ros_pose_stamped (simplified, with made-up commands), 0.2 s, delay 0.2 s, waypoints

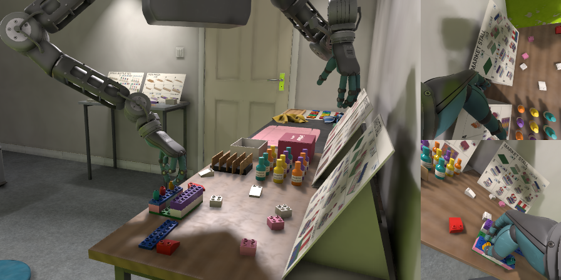R 215 -141 63, 2 0 -100, 73 69 2, 12, tips 15 31 124, 25 56 125, 5 61 126, -10 43 56. L 302 305 308, -46 0 -89, -89 0 46, 96, tips 15 12 123, 21 -106 124, 4 -106 125, -13 -107 122. Base. Camera 1121 -364 390, -91 34 -22, 34 94 2
right_pose: {position: {x: 0.2150, y: -0.1414, z: 0.0635}, orientation: {x: 0.395, y: 0.919, z: 0.003, w: 0.012}}
right_gripper: {position: 0.0121}
right_thumb: {thumb_x: 0.0150, thumb_y: 0.0312, thumb_z: 0.1242}
right_index: {index_x: 0.0246, index_y: 0.0559, index_z: 0.1255}
right_middle: {middle_x: 0.0054, middle_y: 0.0608, middle_z: 0.1255}
right_ring: {ring_x: -0.0100, ring_y: 0.0431, ring_z: 0.0558}
left_pose: {position: {x: 0.3020, y: 0.3049, z: 0.3079}, orientation: {x: 0.687, y: -0.687, z: -0.167, w: 0.168}}
left_gripper: {position: 0.0960}
left_thumb: {thumb_x: 0.0151, thumb_y: 0.0120, thumb_z: 0.1231}
left_index: {index_x: 0.0211, index_y: -0.1057, index_z: 0.1242}
left_middle: {middle_x: 0.0040, middle_y: -0.1062, middle_z: 0.1253}
left_ring: {ring_x: -0.0126, ring_y: -0.1069, ring_z: 0.1215}
base: {forward: 0.0000, left: 0.0000, turn_left: 0.000}

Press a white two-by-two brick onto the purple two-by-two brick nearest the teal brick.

right_pose: {position: {x: 0.2381, y: -0.1100, z: 0.0777}, orientation: {x: 0.559, y: 0.829, z: 0.003, w: 0.008}}
right_gripper: {position: 0.0576}
right_thumb: {thumb_x: 0.0150, thumb_y: 0.0101, thumb_z: 0.1241}
right_index: {index_x: 0.0238, index_y: 0.0827, index_z: 0.1256}
right_middle: {middle_x: 0.0064, middle_y: 0.0826, middle_z: 0.1255}
right_ring: {ring_x: -0.0099, ring_y: 0.0405, ring_z: 0.0650}
left_pose: {position: {x: 0.3018, y: 0.3051, z: 0.3074}, orientation: {x: 0.688, y: -0.688, z: -0.165, w: 0.164}}
base: {forward: -0.0004, left: 0.0003, turn_left: 0.000}
